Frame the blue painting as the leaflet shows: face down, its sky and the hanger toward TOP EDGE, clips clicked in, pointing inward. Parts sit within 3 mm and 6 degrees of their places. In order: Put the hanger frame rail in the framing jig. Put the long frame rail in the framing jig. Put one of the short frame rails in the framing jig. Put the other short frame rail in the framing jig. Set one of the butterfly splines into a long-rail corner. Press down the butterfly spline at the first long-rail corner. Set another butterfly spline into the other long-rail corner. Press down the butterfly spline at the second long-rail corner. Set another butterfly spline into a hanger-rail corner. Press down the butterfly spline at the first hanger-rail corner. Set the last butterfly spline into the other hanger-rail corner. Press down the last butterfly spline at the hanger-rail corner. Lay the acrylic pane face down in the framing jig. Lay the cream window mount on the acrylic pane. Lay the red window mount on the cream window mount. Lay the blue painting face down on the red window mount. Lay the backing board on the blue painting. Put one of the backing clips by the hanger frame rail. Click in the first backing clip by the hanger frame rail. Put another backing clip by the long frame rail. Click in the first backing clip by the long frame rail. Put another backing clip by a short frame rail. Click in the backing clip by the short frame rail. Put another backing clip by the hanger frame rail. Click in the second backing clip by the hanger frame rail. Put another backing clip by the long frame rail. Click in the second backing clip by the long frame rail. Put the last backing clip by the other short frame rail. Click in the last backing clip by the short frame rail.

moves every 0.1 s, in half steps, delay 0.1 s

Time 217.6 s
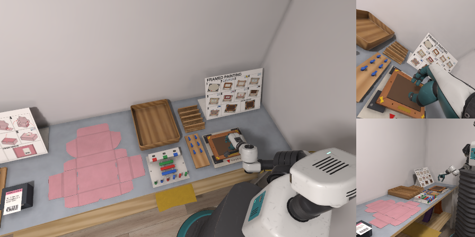C555 R592786402498598521480479596025t515527625i524567626m506566625r490540566l479539560e676734352

hold
Rt500499500i500502500m500499500
Rt500491501i499511502m500493496
Rt499477502i497525502m499482478
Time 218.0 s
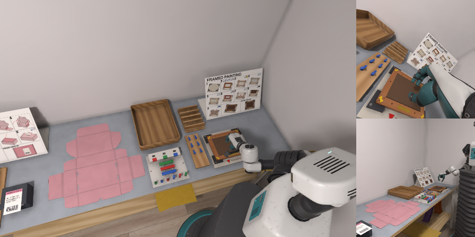C555 R592787402498598521480479596026t515526625i524568626m506566625r490540566l479539560e676734352

Rt500469500i494530500m499480462
Rt500470497i495528496m500487459
Rt501481496i494516495m501495471
Rm501498489
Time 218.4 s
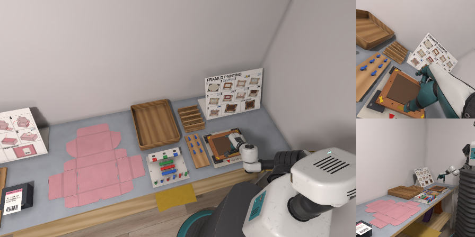C555 R592787402498598521480479596064t515494625i518601626m505545583r490540566l479539560e676734352

Rt500496499m501499495
hold
hold
Rm500500499
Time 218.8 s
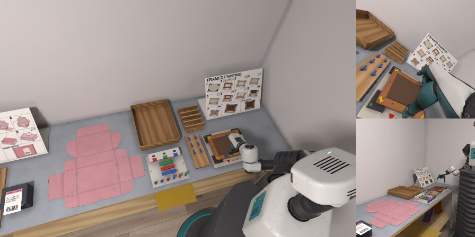C555 R592787402498598521480479596070t515487623i515601625m506544575r490540566l479539560e676734352

R493500501500502500500t500505501i500495500
R479508508499516502500t500512501i500489500
R463518514497530501500t500514501
R453522516495534502500t500513500
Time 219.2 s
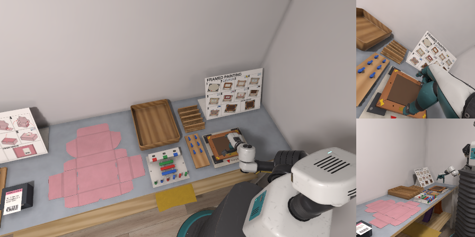C555 R590788404499598521488479597058t515496624i515592627m506544574r490540566l479539560e672740347

R447526520495538502500t500512500i500492499
R436534528495550502500t500513500i500488500
R426542532494560504500t500513500i500487500
R419544533493564506500t500512500i500488500
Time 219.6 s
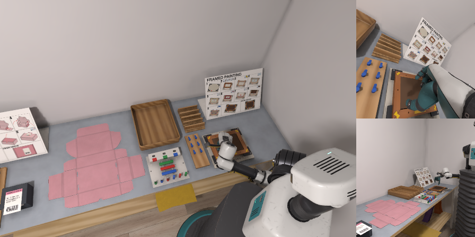C555 R578795409503599516521484596037t515511624i515581625m506544574r490540566l479539560e644762337

R419542533491564505500t500510500i500488500
R421540534492564503500t500509500i500490500
R427538530494560504500t500508500i500495500
R445534523497546503500t500502500i500497500
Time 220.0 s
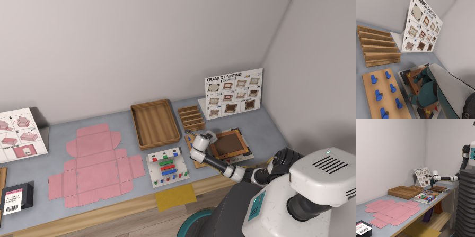C555 R560805416506600507565491576018t515523624i515568625m506544574r490540566l479539560e608767343

R465528515497528501500t500503500
R484520506497514501500t500502499i500495499l500500499
R496510498499504502500t500499500i500499500l500501500
R503504497t500504499i500495499m500500499r500500499l500500499
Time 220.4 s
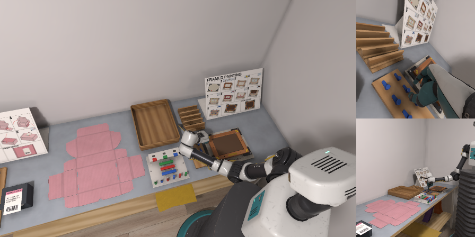C555 R553812419506600504578493562012t515527624i515565625m506544574r490540566l479539559e592763349

Rt500499500i500501500m499500500r499500500l500500501
R501498498t500504499i500496499m500500499r500500499l500500499
Rt500499501i500503501m500500501r500500501l500500501
hold
hold
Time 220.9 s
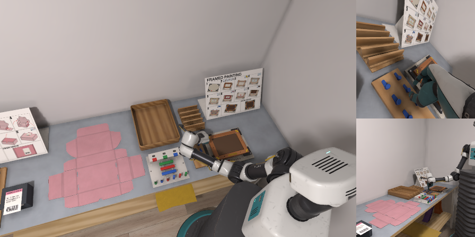C555 R554812419505600504578493562011t515528624i516564625m506543574r490540566l479539559e593763349

hold
Ri499500500
R502496496
R503494495
hold
R501496498
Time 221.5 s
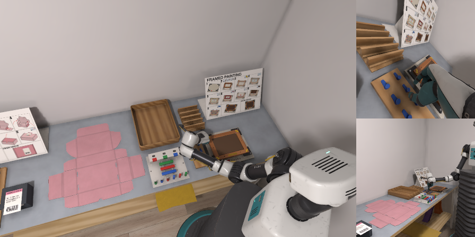C555 R554812418505600504578493562013t515527625i515566626m506544575r490540567l478539560e593763349

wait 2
R500510500500498500500
R499524502
R500526500
R498520499
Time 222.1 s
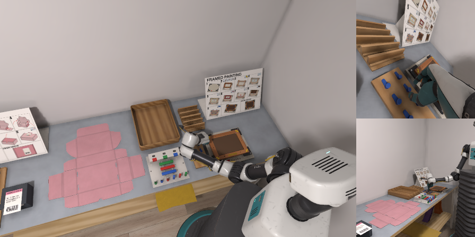C555 R554815419506600504577493563013t515527625i515566626m506544575r490540567l478539560e593763349

R499510497
hold
R501498498
hold
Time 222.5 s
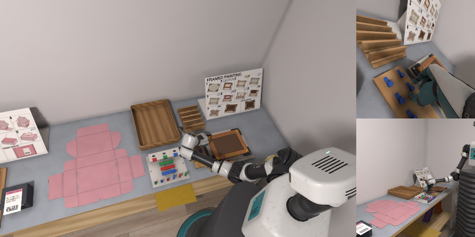C555 R554818419505600504577493563013t515527625i515566626m506544575r490540567l478539560e592763349

Rt500506500i501494500
R501498498502498501500
Rt500506500i501493500
Rt500506500i501493500
R501498498t500505500i500494500
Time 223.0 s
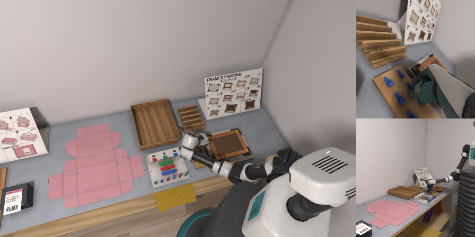C555 R554818419505600505577493564005t515532625i516561626m506544575r490540567l478539560e593763348

Rt500501499
Rt501506498i501494498m500500499r500500499l500500499
Rt501510496i502491496m500500497r500500497l501500497
Rt501514496i502489495
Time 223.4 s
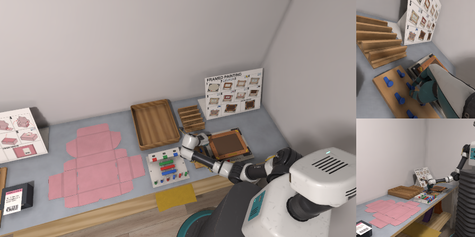C555 R554818419505600505577493564003t515533625i516557626m506544574r490540566l478539560e593763348

R499492497m500500497r500500497
R499486497i501488496m500500497r500500497l501501497
R501480498m500500497r500500497
R505470498501500498500i502488496m500500497r500500497
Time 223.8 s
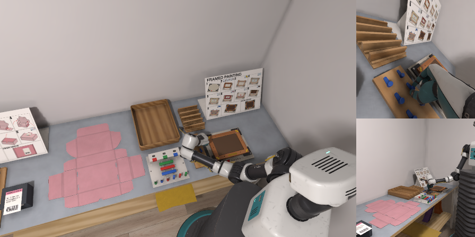C555 R554818419505600505577493564001t514534624i516557625m506544571r490540563l479539557e593763348

R528452493502500496500t502512496m500500497r500500497l500500498
R554442488505500494500
R586460480509500491500m500500497r500501497l500500498
R608482475510500487500
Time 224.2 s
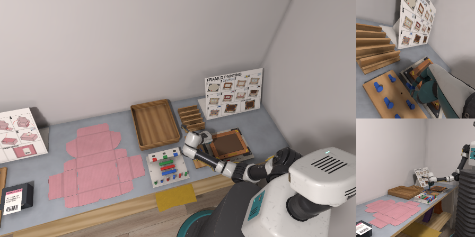C555 R560809418507599507576490564001t514535624i516557626m506544567r490540559l479540554e599765347

R616494472510500487500m500500497l500501498
R616496472510500487500
R614498473511502485500m500501498r499501499
R611498474511502485500
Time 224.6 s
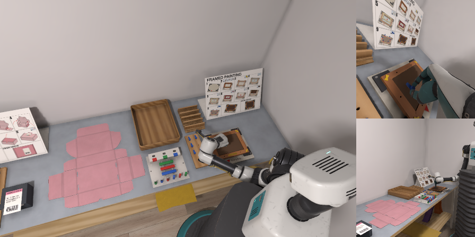C555 R585807413516598514575478563001t514535624i516557626m507544564r490541557l479541552e623767342

R612496472509500484500m500501499l500501499
R609498473509500486500r500501499
R586504480509502491500
R554512488505502494500
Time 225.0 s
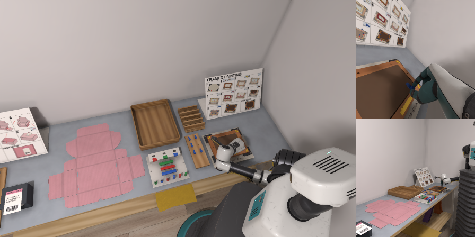C555 R607806408525595521573467561002t514535624i516557626m507545563r490542557l478541551e646761338

R525514494503500495500
R505512498
R496508498
hold
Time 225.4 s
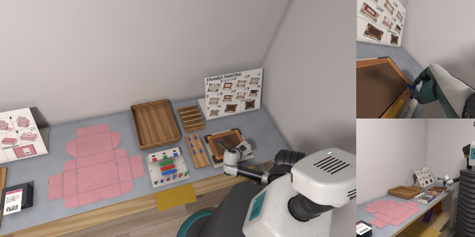C555 R618809406529593524571462559002t514535624i516557626m507545563r490543556l478542551e651759336

hold
R498498499
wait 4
R496498500t503512497
hold
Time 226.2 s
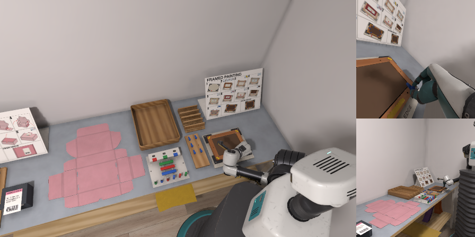C555 R618810406529593524571462559002t514535624i516557626m507545563r490543556l478542551e651759336

R496498500
hold
hold
hold
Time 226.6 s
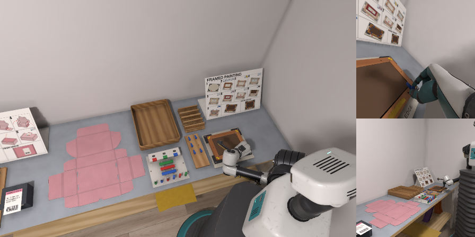C555 R618810407529593524571462559002t515534625i516557626m507545563r490543556l478542551e650759336

R497504497504502502500
R496512494507506503500
R495512496
R495508497
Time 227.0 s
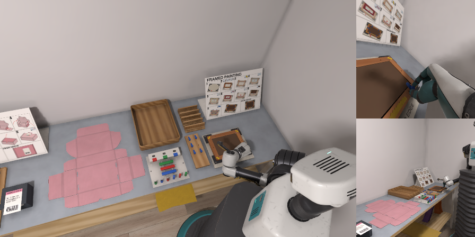C555 R617812406528592526573462556002t515534625i516557626m507545563r490543556l478542551e649760335

R495504497
R493500497498500504500
R499498502489500515500
R507496508479500526500
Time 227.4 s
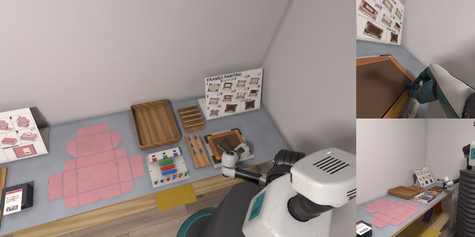C555 R617813406526593525575464556002t515535625i516557626m507545563r490543556l478542551e648760334

R511496510473500529500
R511498510474500528500
R505498504483500518500
R498500499
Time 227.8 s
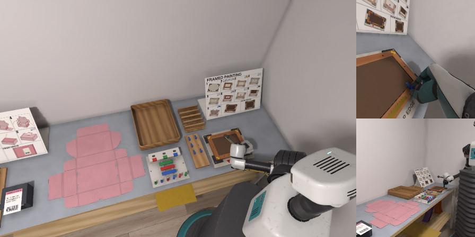C555 R619814407506600508579490560002t515534625i516557626m507545563r490543556l478542551e662750347

R496502498
R496504498
hold
hold
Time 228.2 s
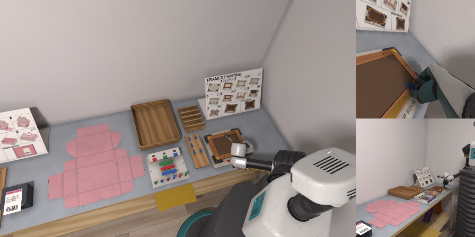C555 R618815407505600506579492560002t515535625i516557626m507545563r490543556l478542551e663749349

hold
hold
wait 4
Rt501506498i501494498
R498496499t500501500i500499500
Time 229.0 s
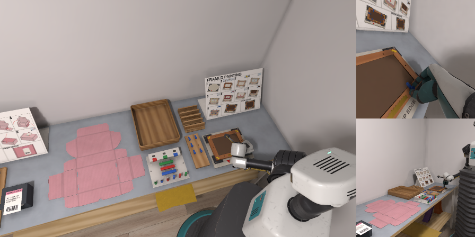C555 R618815407505600506579492560002t515534625i516557626m507545563r490543556l478542551e663749349

Rt500498500i500502500
R498494499t500496500i499504500
R498478499t500492499i499509499m500500502r500499502l500499501
R498464499i499509499m500498506r500497503l501498505
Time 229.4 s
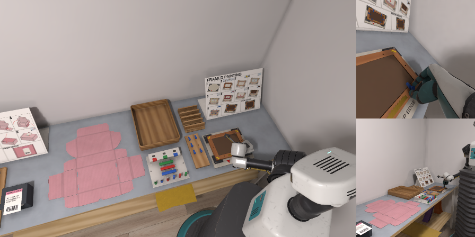C555 R619814407505600506579492560005t515533625i516559626m507545563r490543556l478542551e663748349

R498472499t500496500i500506500m500499504r500498506l500499504
Rt500499500i500502500m500499507r500499504l501498504
R496496500t500501500i500499500m500500505r500500503l500499504
Rm500500505r500500502l501499504
